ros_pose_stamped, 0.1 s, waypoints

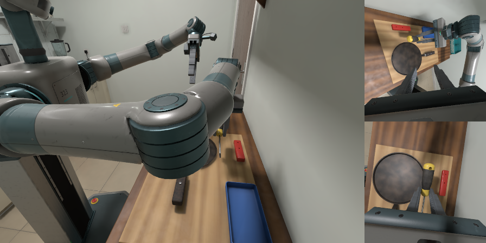R 661 -79 136, 7 21 -98, 96 -27 1, 26. L 579 92 316, -19 -68 -71, -19 -69 70, 58. Base. Camera 455 -623 505, 9 87 -49, 99 -12 -2
right_pose: {position: {x: 0.6614, y: -0.0790, z: 0.1356}, orientation: {x: -0.791, y: -0.602, z: -0.091, w: 0.061}}
right_gripper: {position: 0.0265}
left_pose: {position: {x: 0.5786, y: 0.0920, z: 0.3156}, orientation: {x: 0.917, y: -0.122, z: -0.051, w: 0.376}}
left_gripper: {position: 0.0577}
base: {forward: 0.0000, left: 0.0000, turn_left: 0.000}

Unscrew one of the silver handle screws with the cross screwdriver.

right_pose: {position: {x: 0.5954, y: -0.1193, z: 0.1749}, orientation: {x: -0.766, y: -0.585, z: -0.213, w: 0.162}}
right_gripper: {position: 0.0000}
left_pose: {position: {x: 0.5721, y: -0.0010, z: 0.3065}, orientation: {x: 0.917, y: -0.121, z: -0.050, w: 0.377}}
base: {forward: -0.0002, left: 0.0004, turn_left: 0.000}
